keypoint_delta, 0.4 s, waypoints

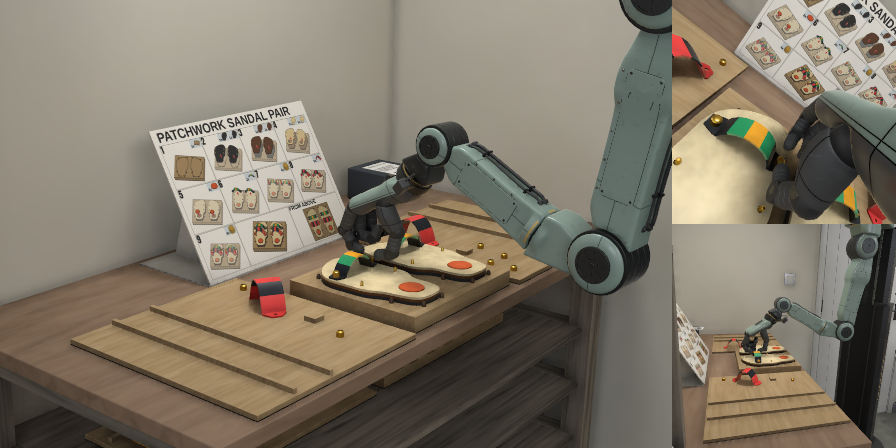R 68 617 1809, -3 100 2, -78 -3 63, 10, tips 23 35 129, 24 77 130, 8 52 89, -13 48 79. Base. Camera 673, 0 29 96, 100 -1 0

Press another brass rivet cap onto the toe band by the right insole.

R534464516503500496496500502t500500500i500499500m500500500r500500500 B501500500
